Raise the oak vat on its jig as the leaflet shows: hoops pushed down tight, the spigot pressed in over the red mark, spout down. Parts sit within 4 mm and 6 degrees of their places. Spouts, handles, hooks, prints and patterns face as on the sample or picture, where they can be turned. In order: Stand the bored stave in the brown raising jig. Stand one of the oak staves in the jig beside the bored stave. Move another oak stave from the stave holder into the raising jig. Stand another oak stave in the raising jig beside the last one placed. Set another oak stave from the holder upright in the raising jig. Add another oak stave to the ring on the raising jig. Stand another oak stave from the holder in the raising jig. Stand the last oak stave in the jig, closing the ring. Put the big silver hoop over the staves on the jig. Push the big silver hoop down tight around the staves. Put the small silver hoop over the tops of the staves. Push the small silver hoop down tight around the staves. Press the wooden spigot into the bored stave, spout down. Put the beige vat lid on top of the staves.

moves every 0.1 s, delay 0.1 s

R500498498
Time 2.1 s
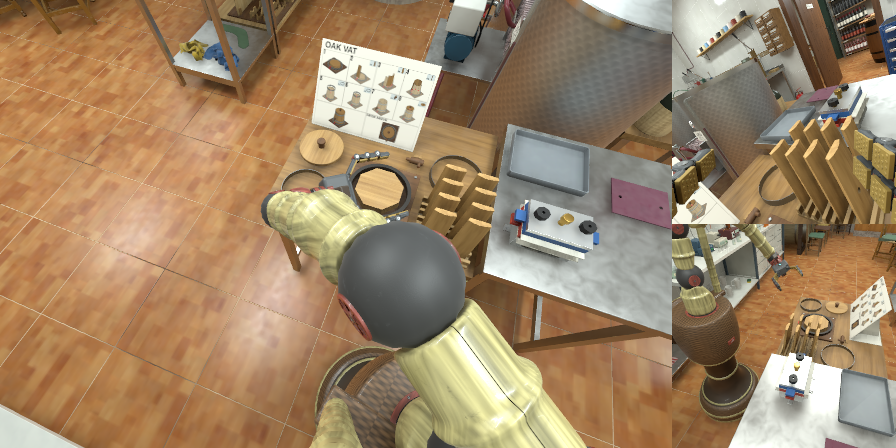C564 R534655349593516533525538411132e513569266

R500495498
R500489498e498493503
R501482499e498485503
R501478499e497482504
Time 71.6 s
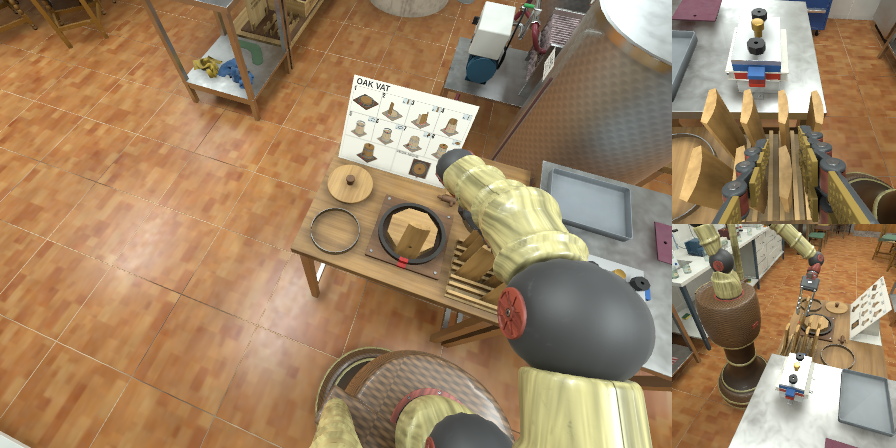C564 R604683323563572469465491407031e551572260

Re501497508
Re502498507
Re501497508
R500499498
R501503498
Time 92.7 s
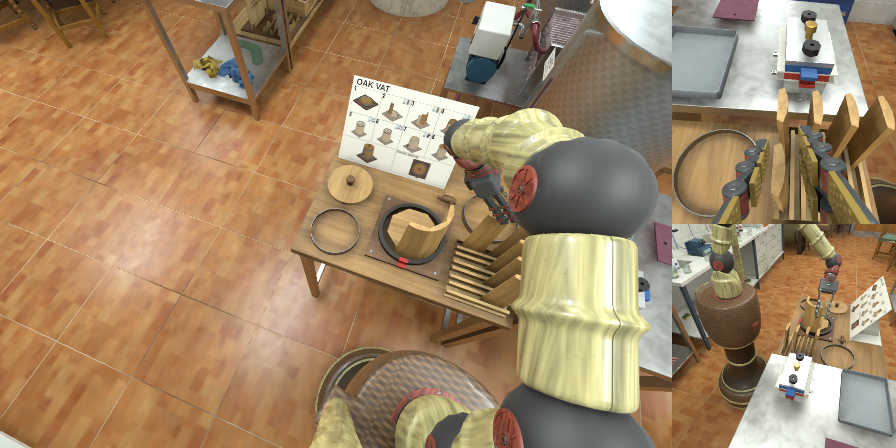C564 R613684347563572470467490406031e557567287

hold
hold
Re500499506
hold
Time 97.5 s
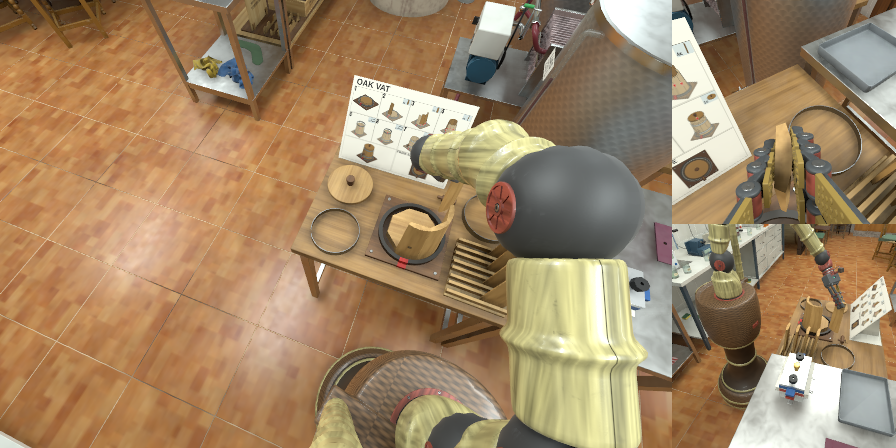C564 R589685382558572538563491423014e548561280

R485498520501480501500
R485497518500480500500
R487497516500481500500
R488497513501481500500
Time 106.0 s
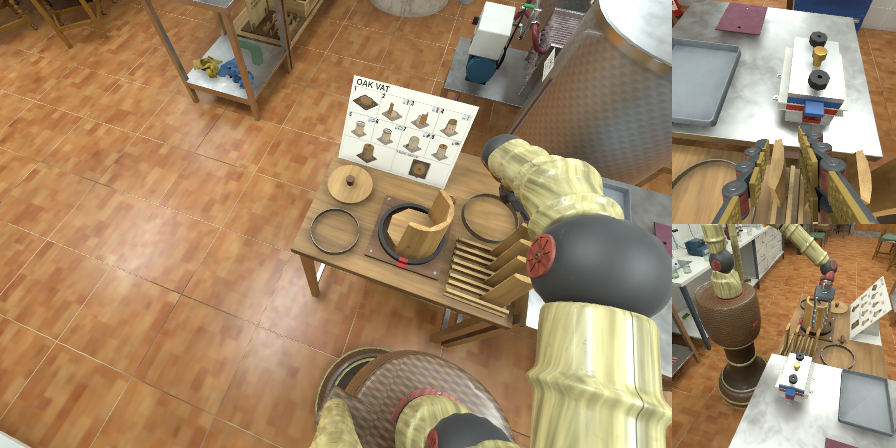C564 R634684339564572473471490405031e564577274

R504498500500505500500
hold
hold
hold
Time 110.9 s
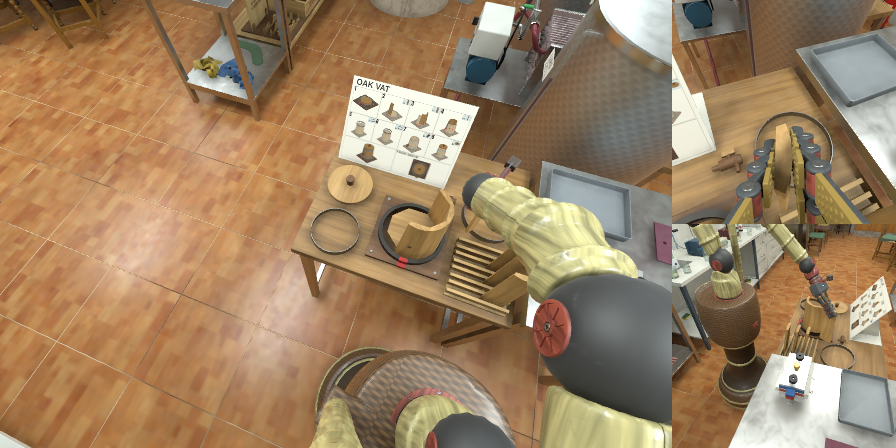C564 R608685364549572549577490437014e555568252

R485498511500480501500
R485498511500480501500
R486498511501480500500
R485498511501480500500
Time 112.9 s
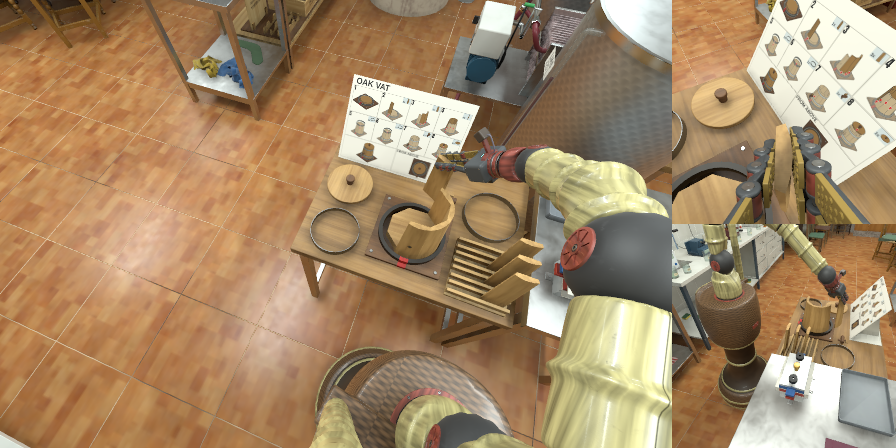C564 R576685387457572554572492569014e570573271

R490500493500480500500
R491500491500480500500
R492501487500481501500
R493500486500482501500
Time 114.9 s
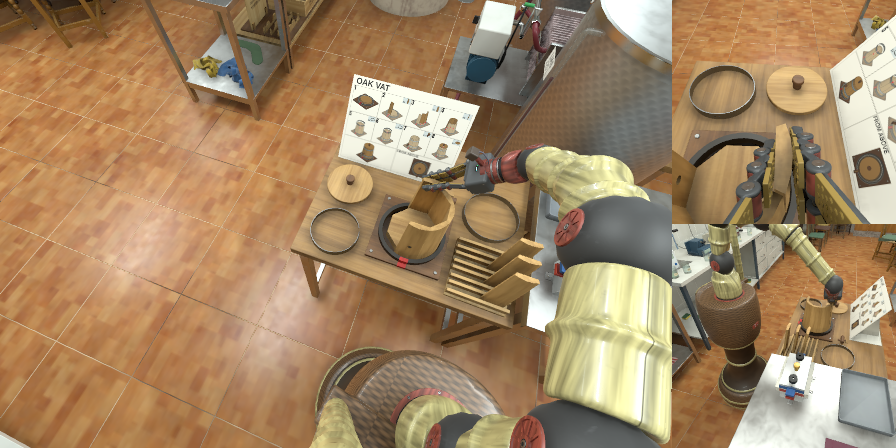C564 R567694375436572528532492594014e575581279

R500506499
R501504499
R500502499
R500500498
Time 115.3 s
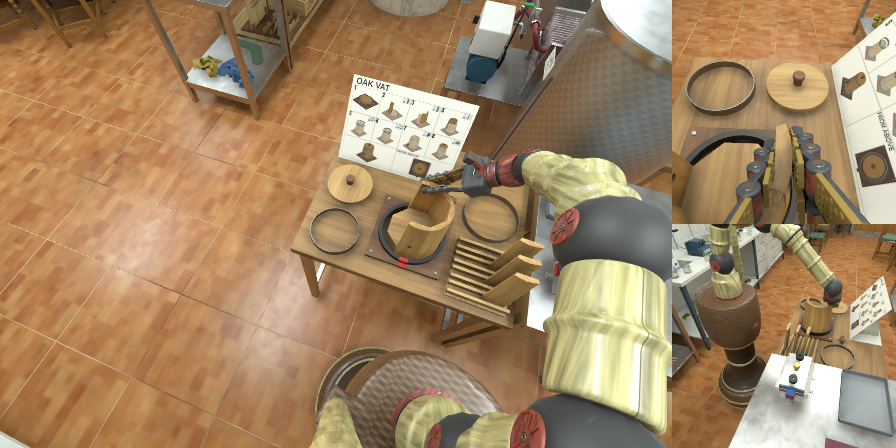C564 R567697375436572528532491594014e576582280

hold
hold
hold
R501499499500500500513
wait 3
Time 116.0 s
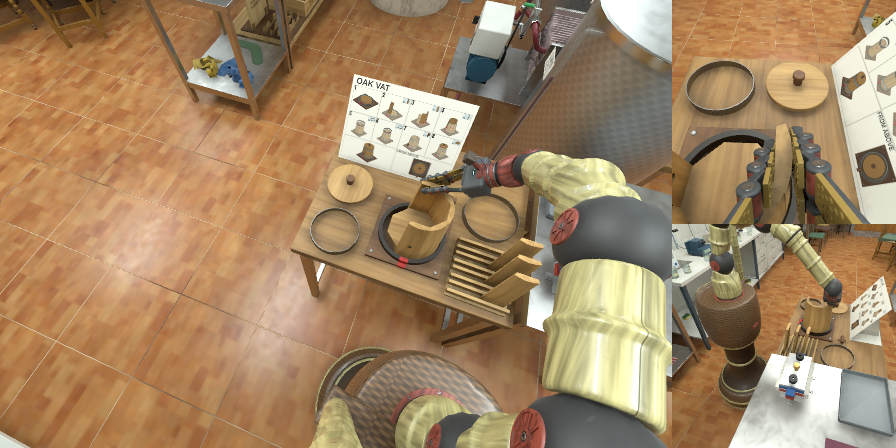C564 R567697375436572528532491594014e576582280

R500499498
hold
hold
hold
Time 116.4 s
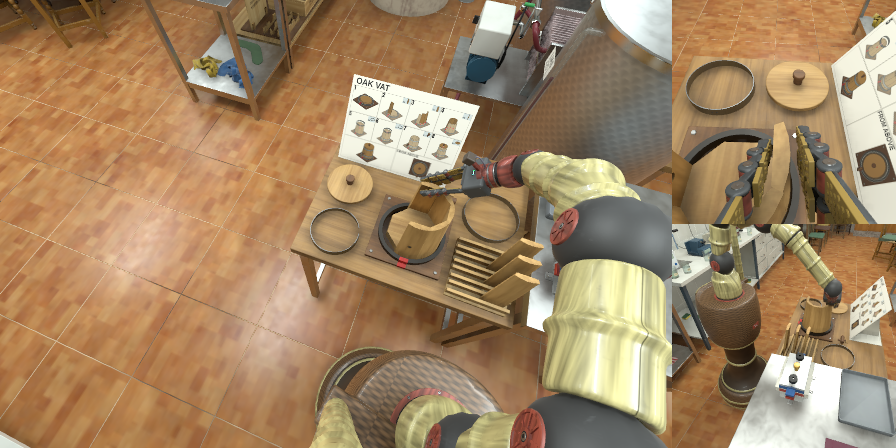C564 R567697375436572528532491594027e576582280

hold
hold
R500486498
R500473496500500500504
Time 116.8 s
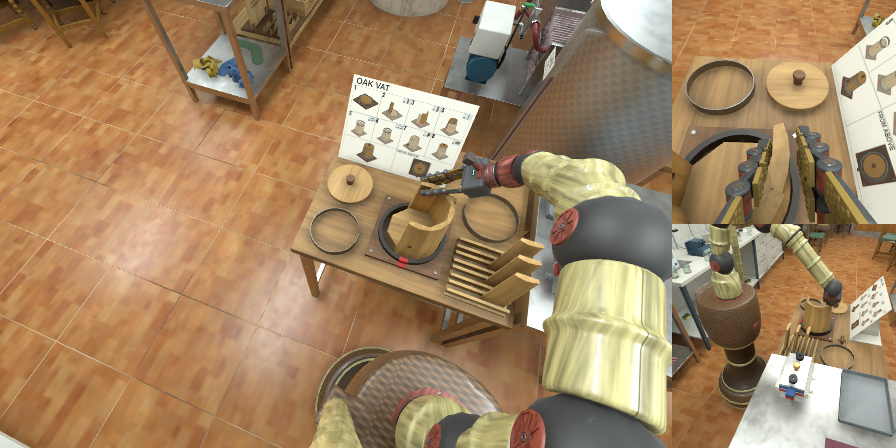C564 R567696374436572528532491594027e575581279

R503462491
R508462484
R519474472498500501500
R529490462497500502500
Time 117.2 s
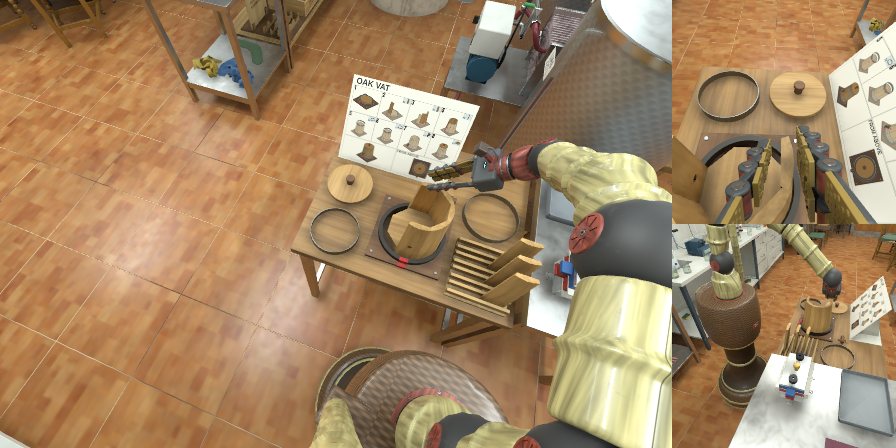C564 R571682369437572528532492594031e575572272

R535499456496500502500
R536500454496500502500
R534500454496501501500
R534500454496500501500
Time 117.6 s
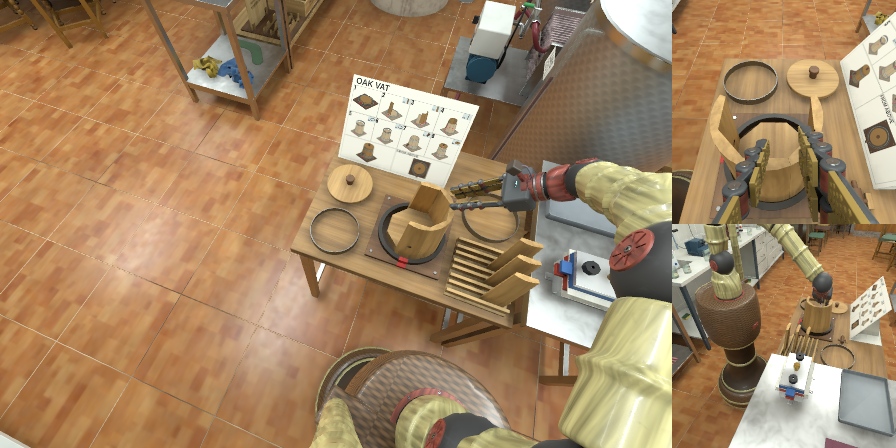C564 R585682351435571526534497594031e579570264

R534500454496500501500
R535500454496500501500
R535500454496500501500
R535500454496500501500
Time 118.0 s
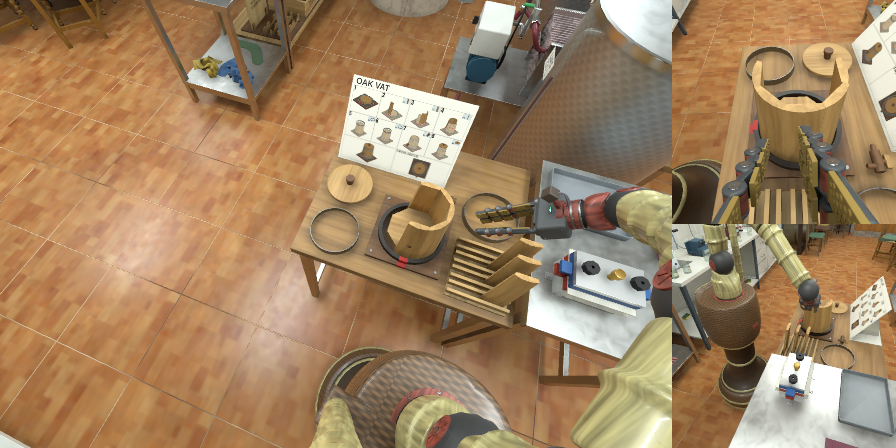C564 R599682332434572523535502594031e585568258

R534501453496500501500
R534500454496500501500
R533500456496500501500
R531500458496500501500
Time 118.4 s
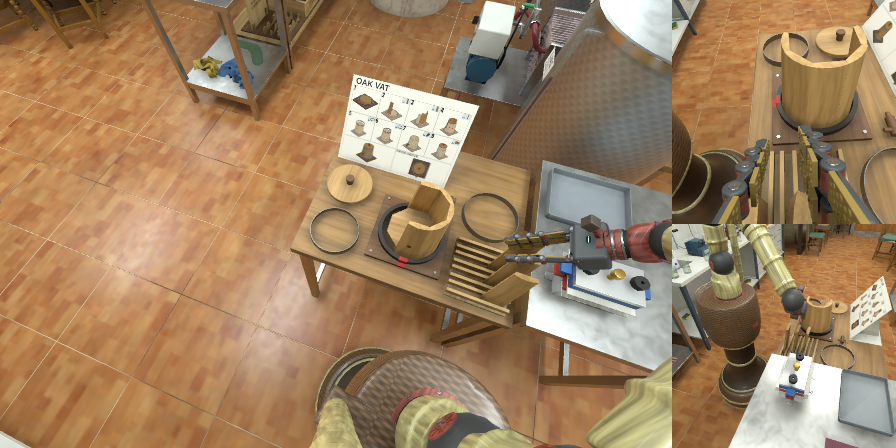C564 R613683314433571521536507593031e592568252

R526500466
R518500475498500500500
R508500487
hold
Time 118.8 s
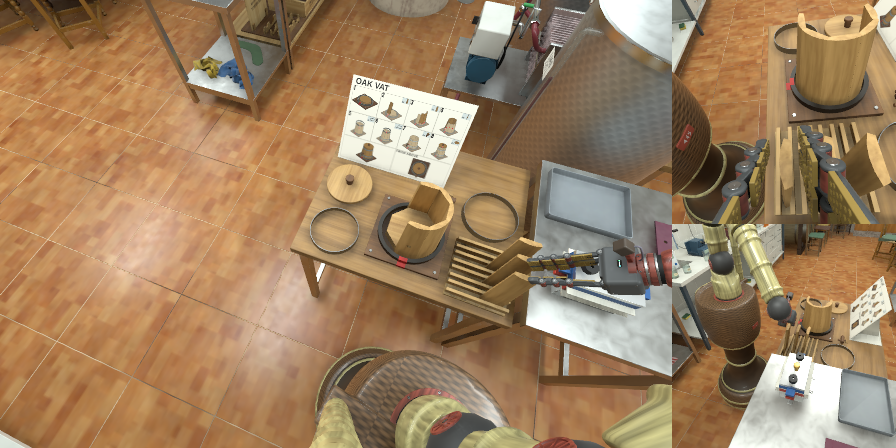C564 R621683304432571519536509593031e596568249

R499499500
hold
hold
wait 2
R498499500
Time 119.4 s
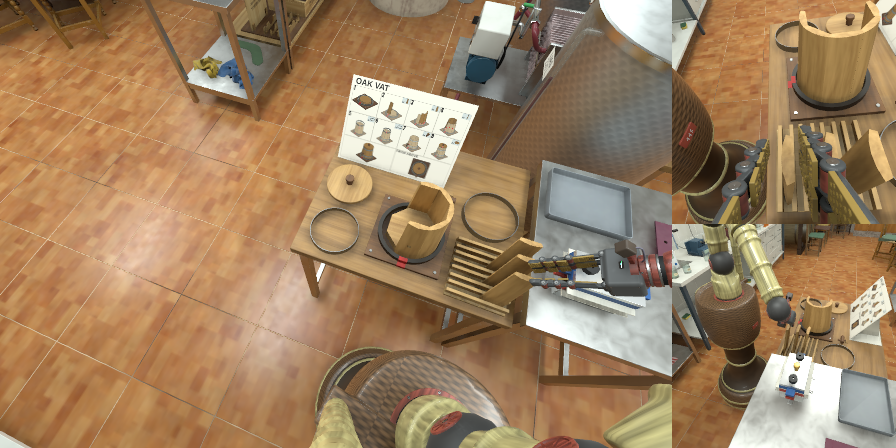C564 R621683304433571519536510593031e596568249

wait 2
R498498499
hold
R498501500
R496505502
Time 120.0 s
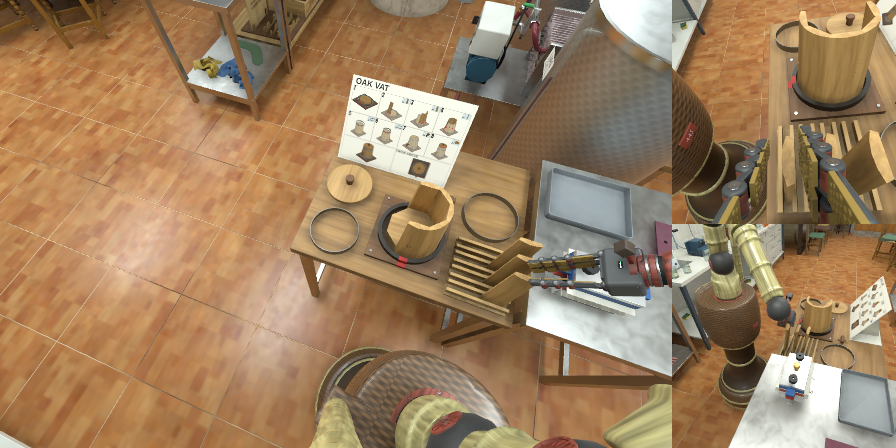C564 R621683304433571519536510593031e596568249

R496510502500501500500
R496515500
R497519498
R498522497
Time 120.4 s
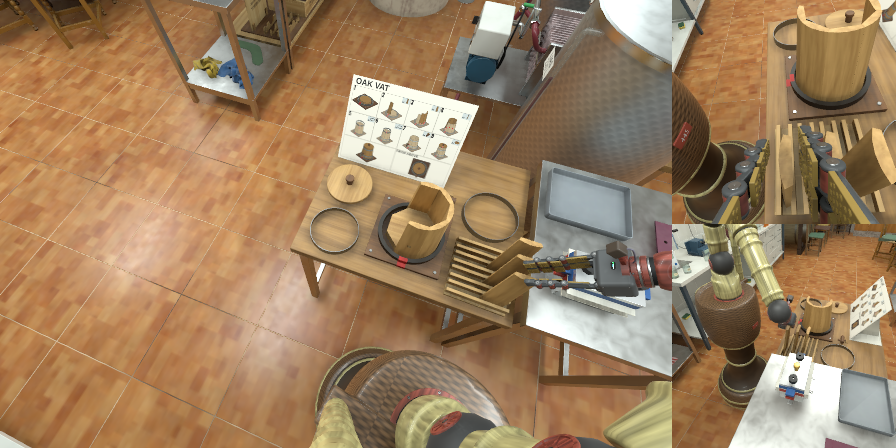C564 R620689304433571519537510592031e598571250

R499520498
R498517498
R498511498
hold
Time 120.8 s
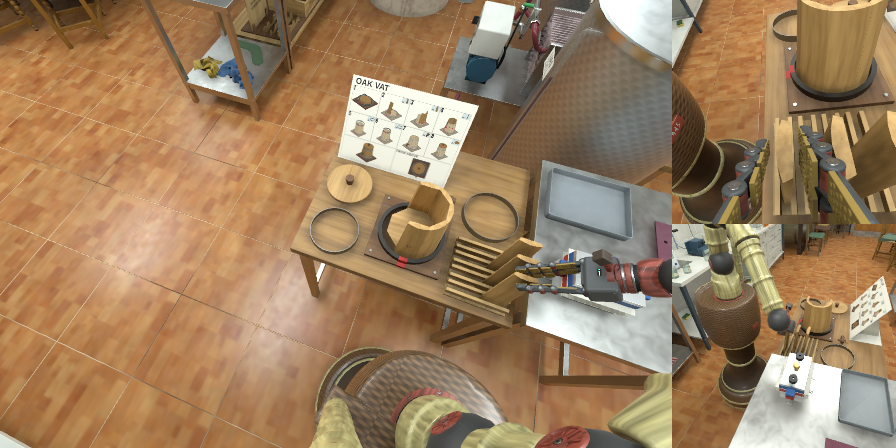C564 R619697303432571519537510592031e600575251

hold
R499498499500500500469
hold
hold
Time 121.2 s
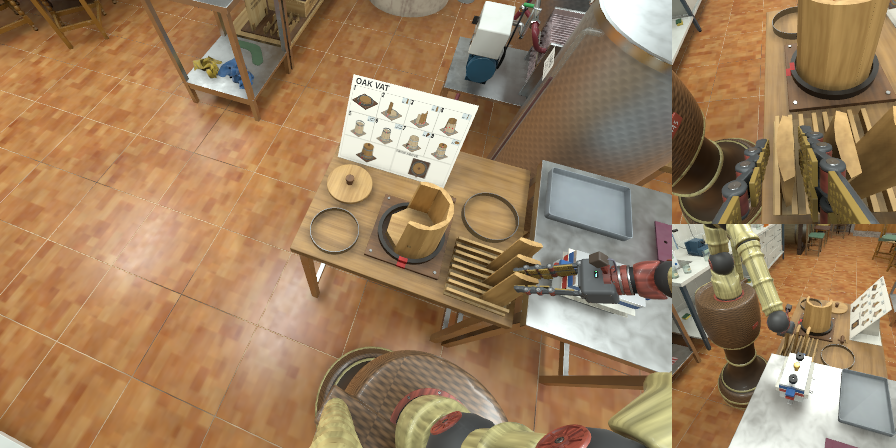C564 R619698303432571519537510592031e601575251

hold
hold
hold
hold
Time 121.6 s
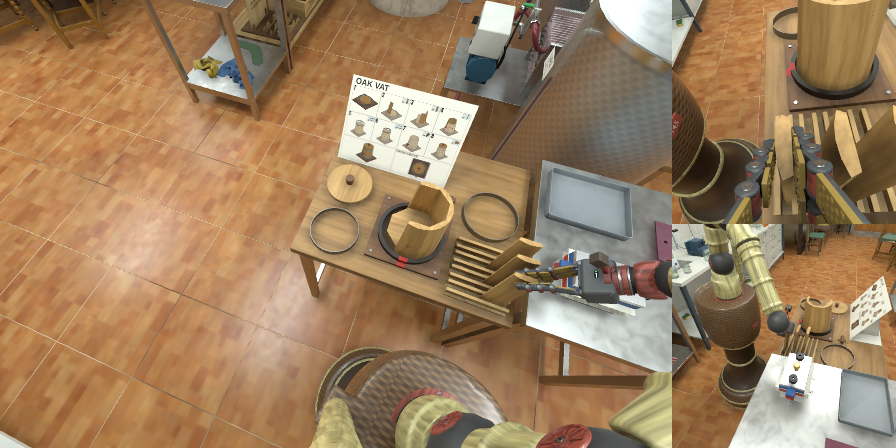C564 R619698303432571519537510592015e601575251

hold
hold
hold
hold
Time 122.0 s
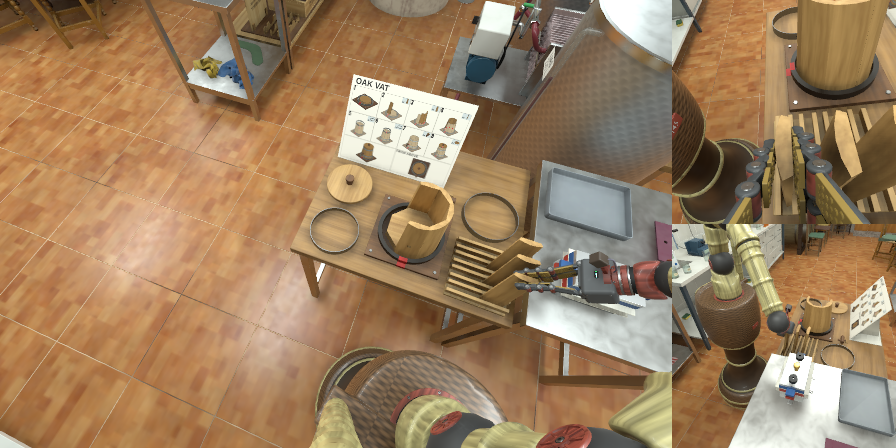C564 R619698303433571519537510592014e601575251

hold
R499487500
R498474500500500499500
R492465502500503498500
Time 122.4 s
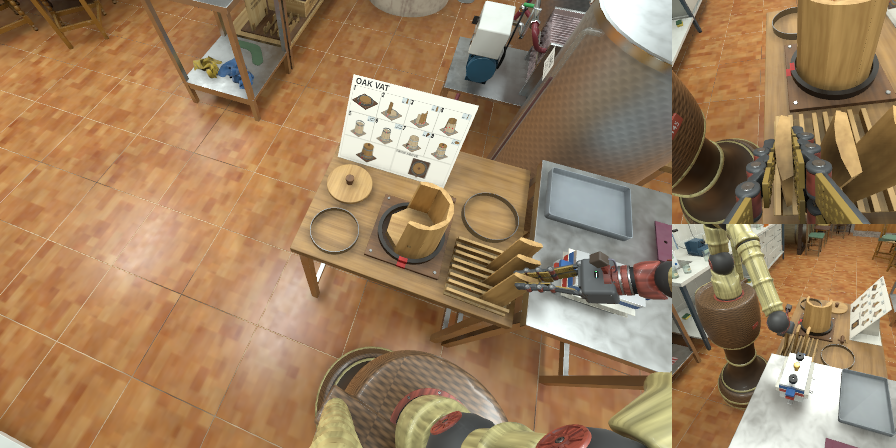C564 R619695303433571519537510592014e598572250

R483466503500506499500
R471477506499512498500
R463490510499516497500
R458497511499518496500
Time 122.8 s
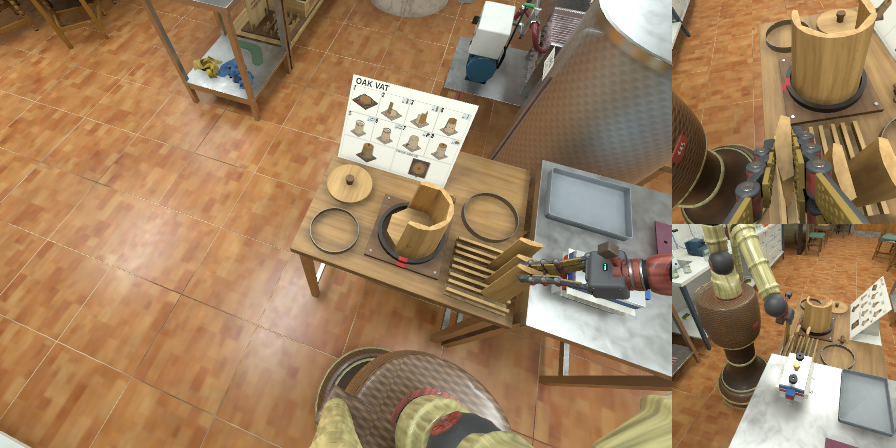C564 R611684306438574527549509587014e585562244

R458498511500519496500
R458498511500519496500
R459498511500519497500
R459498510499519497500e458490477
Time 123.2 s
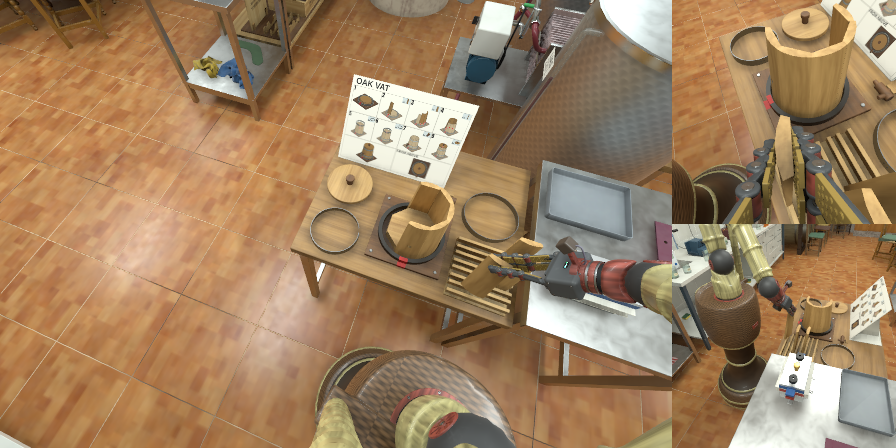C564 R594684311452578541571506571014e567555236

R459498510499519497500e457492475
R459498510500519497500e460494473
R459498510501519498500e465496472
R459498510502519499500e471499470
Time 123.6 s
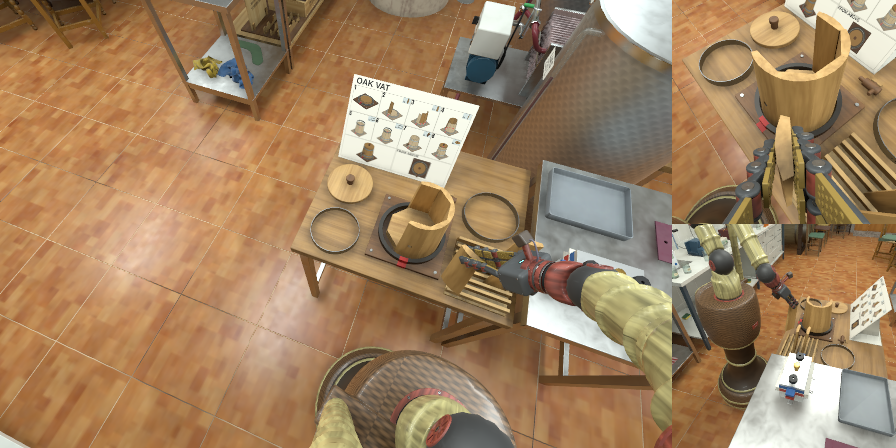C564 R578684316470580551587502548014e550552224

R459497510503519500500e477502469
R459497510503519501500
R460497509503518501500
R462497509503517501500
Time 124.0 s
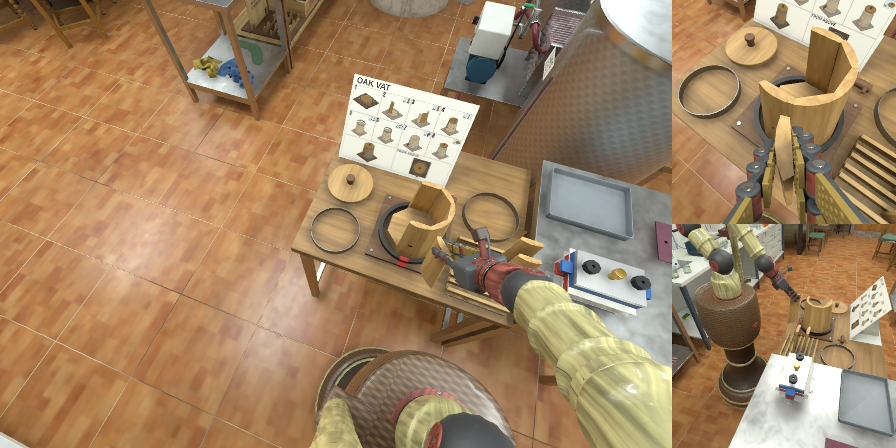C564 R561684321486579560597500522014e544553211

R463497509503516501500
R463497509503516501500
R463497508503516501500
R465498509503516501500
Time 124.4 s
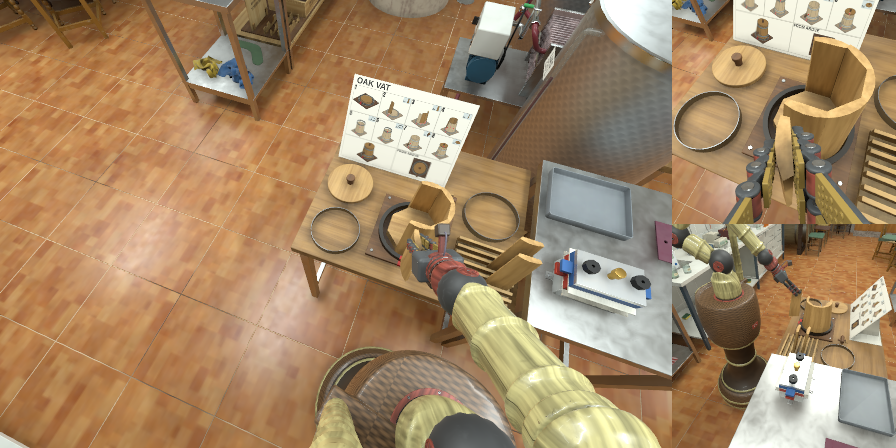C564 R546683325502576565600499498014e548560204

R468498513503517501500
R475498517503518501500e499505533
R485498522503519501500
R496499529503519501500
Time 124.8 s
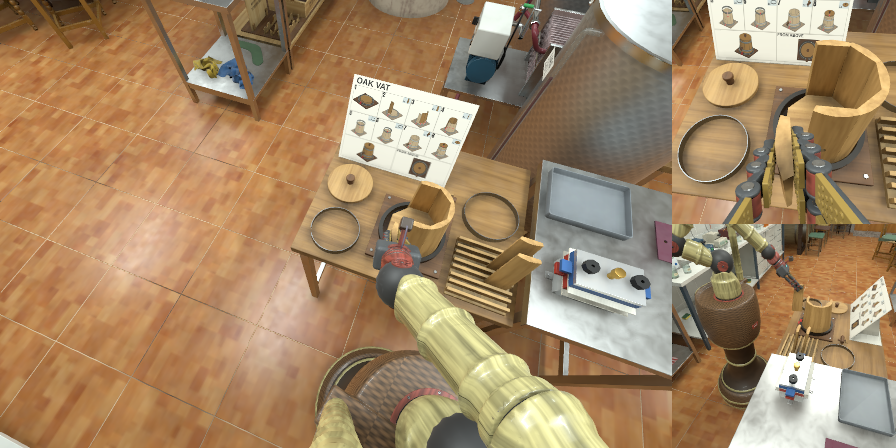C564 R533684331518574565596500472014e548564216

R506501533502519502500
R513499536502518502500
R516498537502519501500
R518499537502519500500
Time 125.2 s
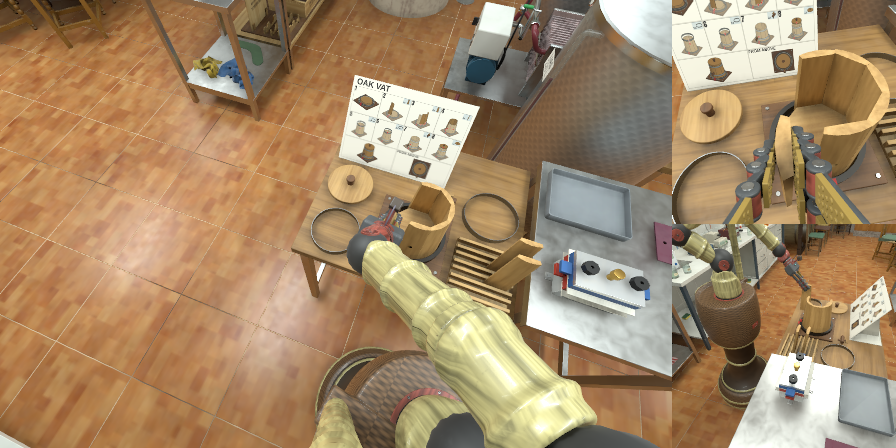C564 R536685345534573559585503447014e541567233

R517499538503519501500
R517499538503519501500
R518498538503519501500
R518499538502518500500
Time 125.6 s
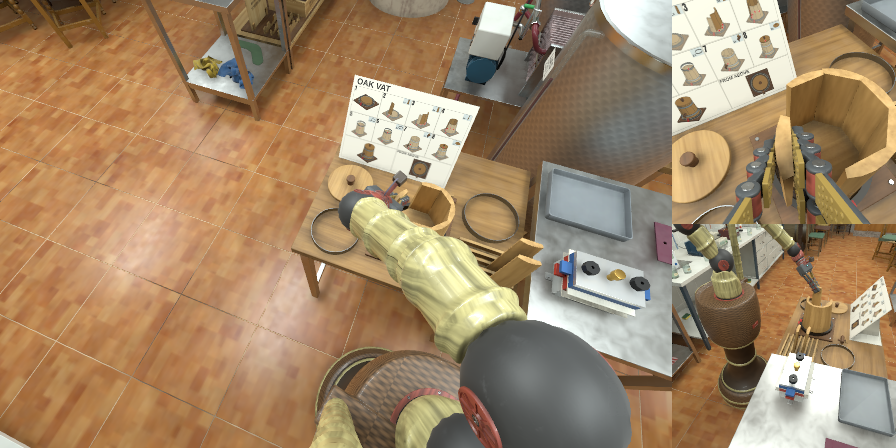C564 R543686361549572548566505425014e536572252

R517498537502518501500
R515499533502516501500
R512498526502512500500
R509498516502508500500
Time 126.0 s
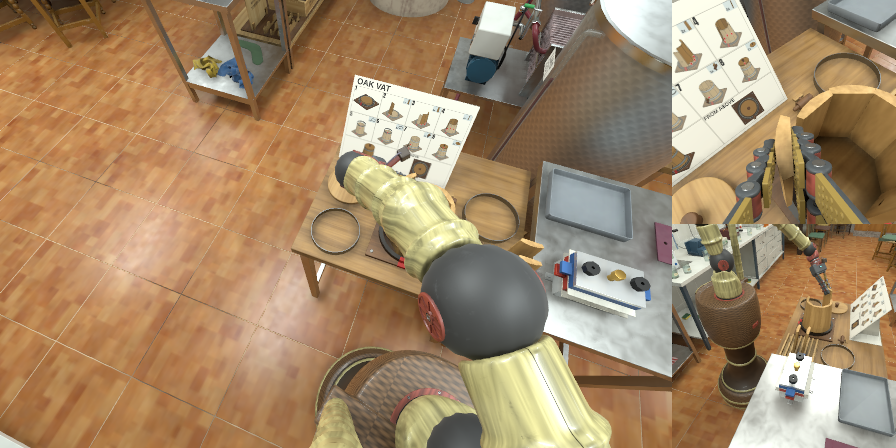C564 R549687375559572536546507411014e533578268

R505496506
Re496492514
Re496492512
R500498499500500500500
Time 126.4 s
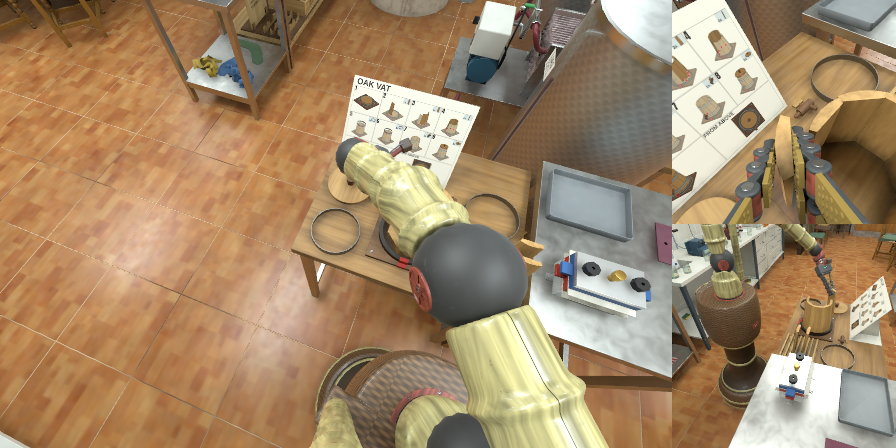C564 R551687378561572534541508409014e532578270

hold
hold
hold
hold
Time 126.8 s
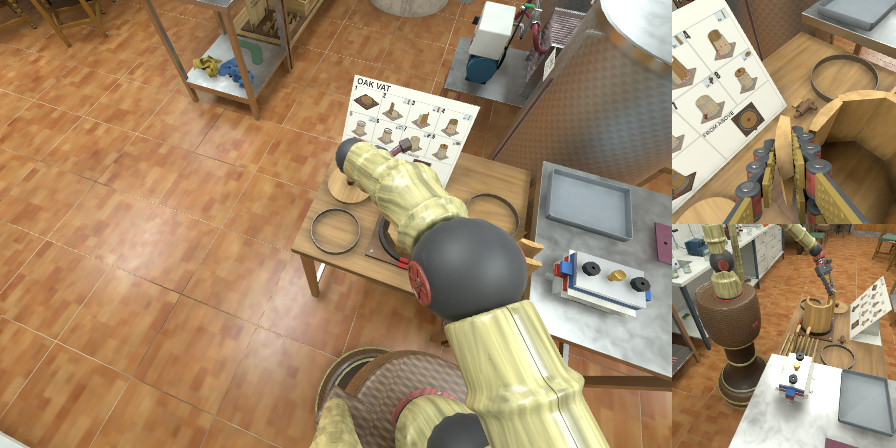C564 R551687379561572534541508409014e532578271

R502496497
hold
hold
hold
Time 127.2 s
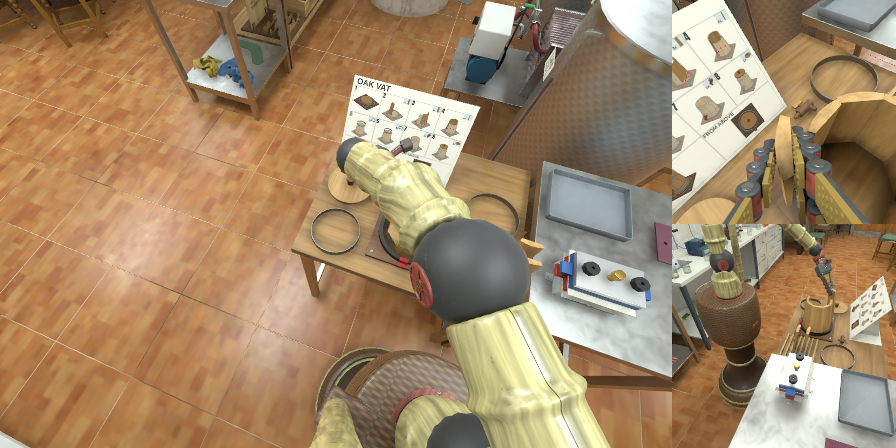C564 R551687378561572534541508409014e532578271

R504502495500501500500
R507506492500502500500
R508508489
R506507488
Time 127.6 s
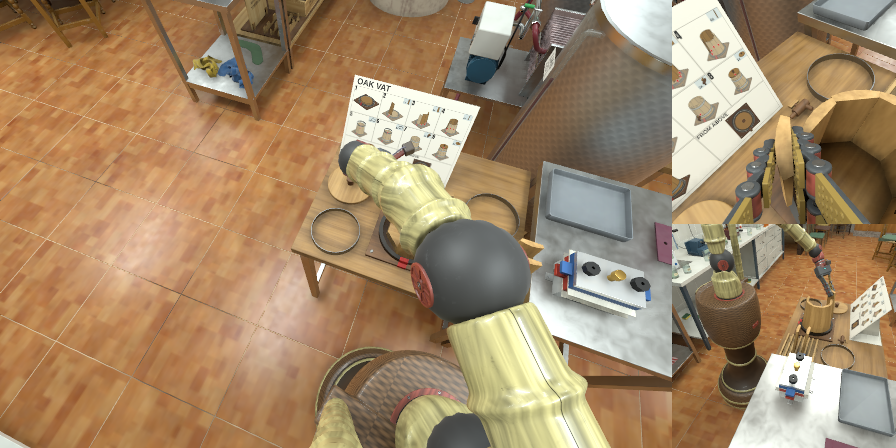C564 R553689376561572533540508408014e533578270

R505504488
R504502491
R502503494
R501505497
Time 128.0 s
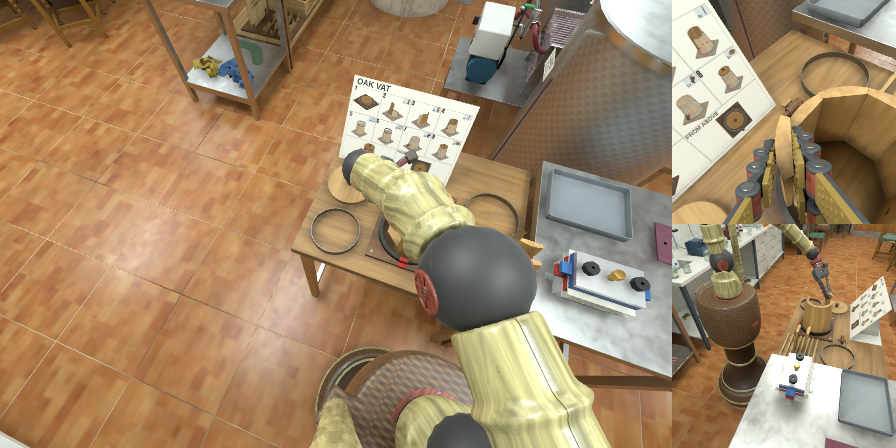C564 R555692373561572533539508408014e534578269

R500507499
R500509500
R500509499
R500506498
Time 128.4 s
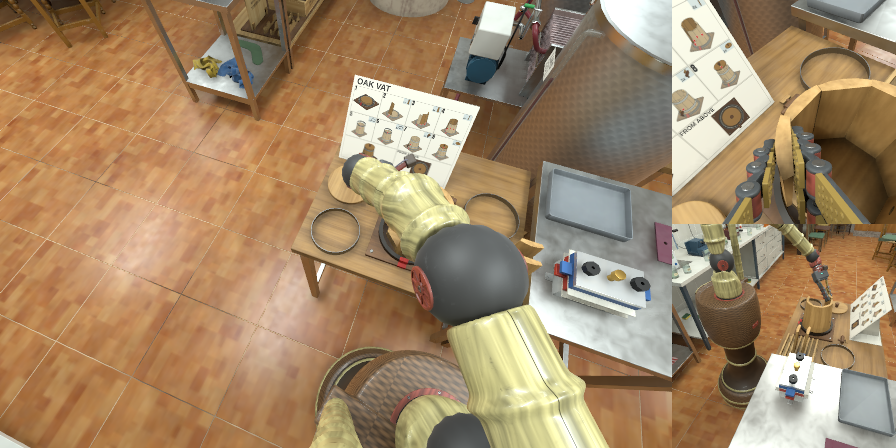C564 R555696373562572532539508408014e533581271

R500504498
R500502498
Re497499510
hold
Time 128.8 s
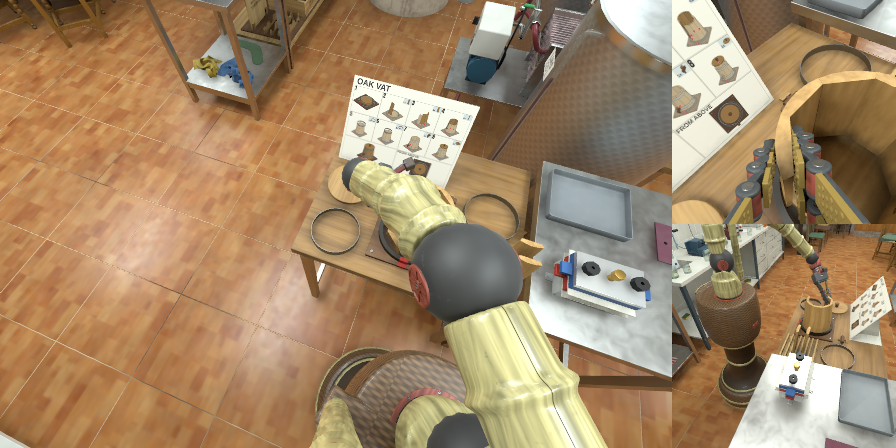C564 R554698373561572532539508408014e533581272

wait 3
R500499498
R500499499
hold
hold
